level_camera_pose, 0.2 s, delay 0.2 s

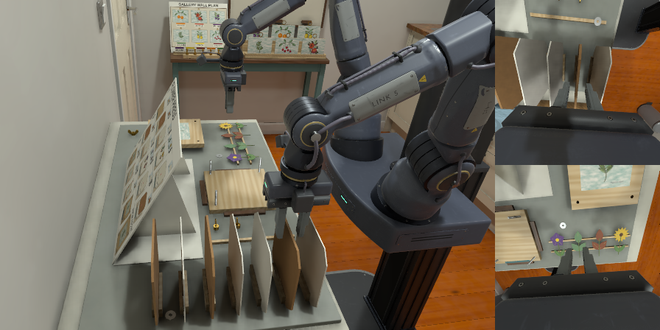R -24 496 1118, 0 100 0, -18 0 98, 20. L 113 490 559, 0 100 0, 98 0 18, 30. Base. Camera 656, 4 53 85, 100 -7 0
R494624529500600500482500598020 L528623390500600500598500518030 B500500500

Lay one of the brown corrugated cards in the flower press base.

L528623390500600500598500518000
